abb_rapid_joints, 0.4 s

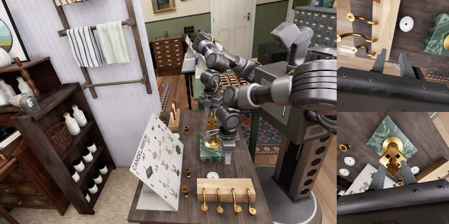R joints 129 12 -102 113 -71 34 155, 427 -72 239, 0 0 -100, -61 79 0, 37. L joints 134 21 -126 117 -56 28 -19, 465 179 186, 0 0 -100, -34 -94 0, 31. Torso joints 581. Base. Camera 728 692 780, -9 -85 -51, -97 19 -15
T_ROB_R: MoveAbsJ [129.1,12.1,-102.4,113.1,-70.5,33.6,155.1], vmax, fine, tool0;
T_ROB_R: g_MoveTo 37.1;
T_ROB_L: MoveAbsJ [133.8,21.3,-126.4,117.3,-55.8,27.8,-18.7], vmax, fine, tool0;
T_ROB_L: g_MoveTo 30.9;
Set_torso [581.5];
Set_base [0.0,0.0,0.0];

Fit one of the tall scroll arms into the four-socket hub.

T_ROB_R: MoveAbsJ [138.2,13.7,-106.6,108.9,-69.3,42.9,148.3], vmax, fine, tool0;
T_ROB_R: g_MoveTo 76.1;
T_ROB_L: MoveAbsJ [132.0,24.3,-126.6,117.6,-57.9,25.8,-45.4], vmax, fine, tool0;
Set_torso [579.7];
